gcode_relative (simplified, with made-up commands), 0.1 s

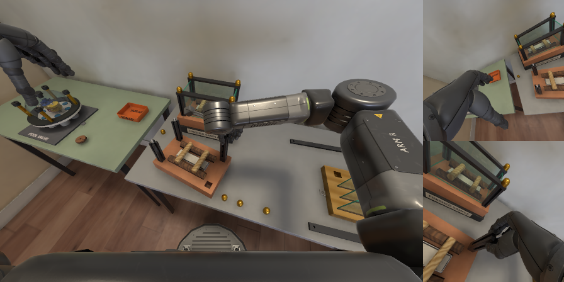R 438 -54 201, -1 -3 -100, 88 -47 0, 20, tips 16 27 124, 22 61 126, 4 62 126, -12 55 122, -28 57 109. L 371 359 472, 0 0 -100, -100 0 0, 96, tips 15 12 123, 21 -106 124, 4 -106 125, -13 -107 122, -28 -104 102. Base. Head 0 51. Camera 69 2 650, 62 0 -79, 0 -100 0

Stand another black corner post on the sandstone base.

T1 G91 G1 X-1.4 Y-0.7 Z-3.4 A0.0 B-0.9 C0.0 S4.9
